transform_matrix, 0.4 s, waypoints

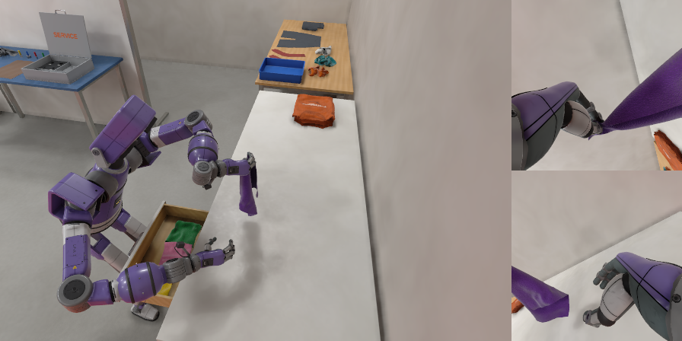R 572 -87 971, -2 94 -35, 100 3 0, 50, tips 15 14 124, 21 79 125, 4 80 125, -13 80 121. L 600 177 1186, 9 98 -17, -100 9 0, 0, tips 12 -44 124, 22 -49 125, 8 -55 128, -12 -47 122. Base. Camera 869 -733 1956, -19 73 -66, 96 27 2
right matrix: -0.009 1.000 -0.025 0.572 0.345 0.026 0.938 -0.087 0.939 0.000 -0.345 0.971; gripper: 0.050; thumb: 0.015 0.014 0.124; index: 0.021 0.079 0.125; middle: 0.004 0.080 0.125; ring: -0.013 0.080 0.121
left matrix: -0.016 -0.996 0.090 0.600 -0.174 0.091 0.981 0.177 -0.985 0.000 -0.174 1.186; gripper: 0.000; thumb: 0.012 -0.044 0.124; index: 0.022 -0.049 0.125; middle: 0.008 -0.055 0.128; ring: -0.012 -0.047 0.122
base: 0.000 0.000 0.000

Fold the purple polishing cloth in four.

right thumb: 0.015 0.015 0.124; ring: -0.013 0.079 0.121
left matrix: -0.015 -0.996 0.089 0.600 -0.173 0.090 0.981 0.177 -0.985 0.000 -0.174 1.186; thumb: 0.020 -0.080 0.104; index: 0.018 -0.027 0.114; middle: 0.005 -0.039 0.120
